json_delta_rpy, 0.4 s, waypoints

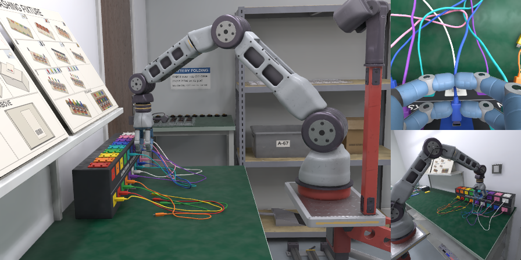R 872 -249 118, 0 1 -100, 2 100 1, 0, tips 18 -7 130, 18 5 130, -18 12 129, -18 -12 129. Base. Camera 656 1373 476, 2 -99 -17, -100 -1 -2

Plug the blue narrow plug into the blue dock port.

{"arm": {"position": {"x": 12.2, "y": 0.3, "z": -1.6}, "rotation": {"roll": 0.0, "pitch": -0.1, "yaw": 0.0}, "thumb": {"thumb_x": 0.1, "thumb_y": 17.6, "thumb_z": -13.7}, "index": {"index_x": 0.0, "index_y": -26.6, "index_z": -22.5}, "middle": {"middle_x": 0.0, "middle_y": -25.2, "middle_z": -18.5}, "ring": {"ring_x": 0.0, "ring_y": 25.4, "ring_z": -18.6}}}
